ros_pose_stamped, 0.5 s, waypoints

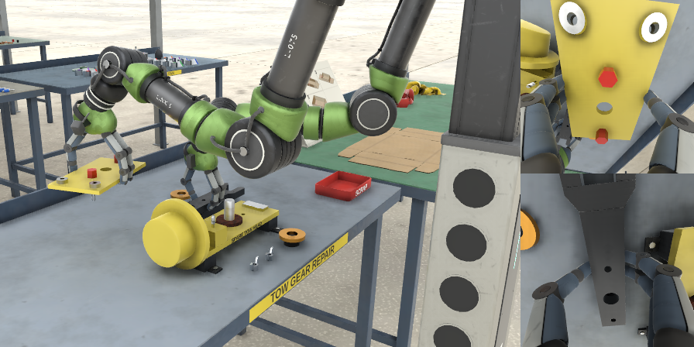R 558 -51 35, -2 -6 -100, -100 1 2, 39, tips 0 -28 144, 12 28 147, -12 28 146. L 608 234 177, 0 0 -100, 95 31 0, 104, tips 0 59 145, 12 -62 147, -12 -62 147. Base. Camera -292 1001 565, 52 -79 -32, -84 -55 2
right_pose: {position: {x: 0.5581, y: -0.0506, z: 0.0352}, orientation: {x: 0.705, y: -0.709, z: 0.013, w: 0.028}}
right_gripper: {position: 0.0387}
right_thumb: {thumb_x: 0.0000, thumb_y: -0.0275, thumb_z: 0.1437}
right_index: {index_x: 0.0115, index_y: 0.0283, index_z: 0.1466}
right_middle: {middle_x: -0.0115, middle_y: 0.0283, middle_z: 0.1463}
left_pose: {position: {x: 0.6078, y: 0.2339, z: 0.1772}, orientation: {x: 0.586, y: 0.810, z: 0.001, w: 0.002}}
left_gripper: {position: 0.1044}
left_thumb: {thumb_x: 0.0000, thumb_y: 0.0593, thumb_z: 0.1452}
left_index: {index_x: 0.0115, index_y: -0.0622, index_z: 0.1468}
left_middle: {middle_x: -0.0115, middle_y: -0.0622, middle_z: 0.1466}
base: {forward: 0.0000, left: 0.0000, turn_left: 0.000}

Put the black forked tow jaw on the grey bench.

right_pose: {position: {x: 0.5567, y: -0.0501, z: 0.0196}, orientation: {x: 0.705, y: -0.709, z: 0.014, w: 0.026}}
right_gripper: {position: 0.0241}
right_thumb: {thumb_x: 0.0000, thumb_y: 0.0163, thumb_z: 0.1187}
right_index: {index_x: 0.0115, index_y: -0.0098, index_z: 0.1296}
right_middle: {middle_x: -0.0115, middle_y: -0.0094, middle_z: 0.1298}
left_pose: {position: {x: 0.6070, y: 0.2337, z: 0.1825}, orientation: {x: 0.586, y: 0.810, z: 0.001, w: 0.002}}
left_gripper: {position: 0.0900}
left_thumb: {thumb_x: 0.0000, thumb_y: 0.0027, thumb_z: 0.1344}
left_index: {index_x: 0.0115, index_y: -0.0141, index_z: 0.1429}
left_middle: {middle_x: -0.0115, middle_y: -0.0142, middle_z: 0.1426}
base: {forward: 0.0001, left: 0.0000, turn_left: 0.000}
